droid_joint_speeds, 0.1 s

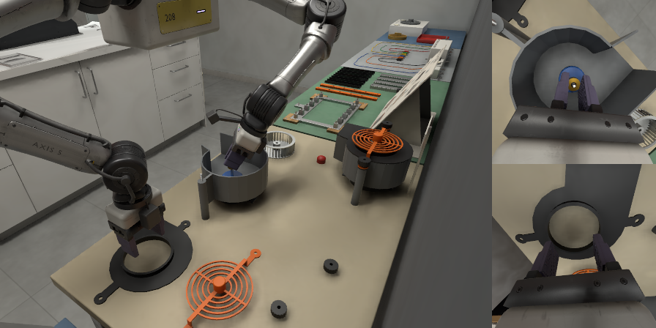R joints 46 80 -94 119 55 -54 51, 285 -420 61, -1 -1 -100, 1 100 -1, 60. L joints 75 -1 -115 90 -77 51 -68, 315 -137 105, -42 -25 -87, -50 86 0, 19. Torso joints 499. Base. Camera 711 -693 535, -45 71 -54, 85 53 -1

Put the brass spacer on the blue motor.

[0.00, 0.00, 0.00, 0.00, 0.00, 0.00, 0.00, 0.37, -0.14, -0.03, -0.05, -0.17, -0.04, -0.03, -0.11, 1.00, 0.000, 0.000, 0.000, 0.00]
